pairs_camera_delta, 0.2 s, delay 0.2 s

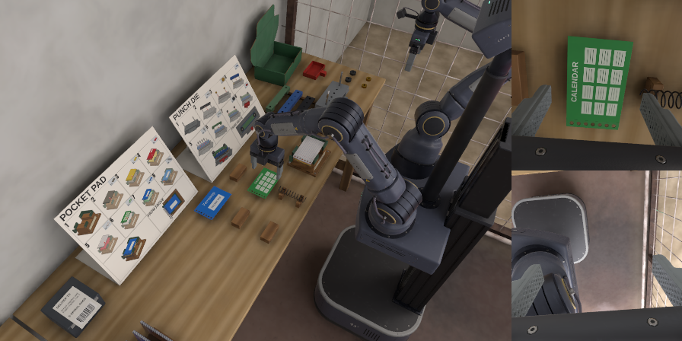R 558 -396 1431, 0 64 77, 50 -66 56, 110. L 39 -1 1454, 0 64 77, 87 39 -32, 90. Base. Camera 1196, 0 -64 -77

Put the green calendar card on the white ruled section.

R: position x=+0 y=+0 z=+0 | L: position x=+1 y=+17 z=+22 | base forward=+0 left=+0 turn_left=+0.0
